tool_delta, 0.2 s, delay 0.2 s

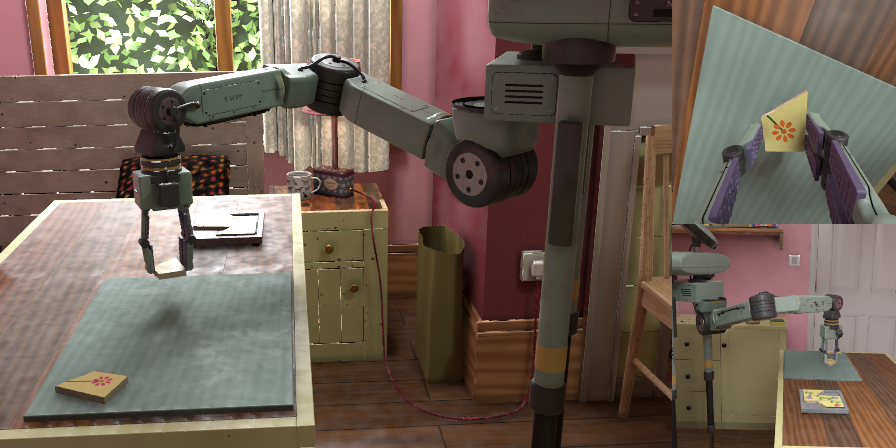R -282 443 1219, 0 100 -2, 91 1 42, 46. Base. Camera 1279, 0 30 95, 100 1 0

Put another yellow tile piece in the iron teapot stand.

R599573497500498460494
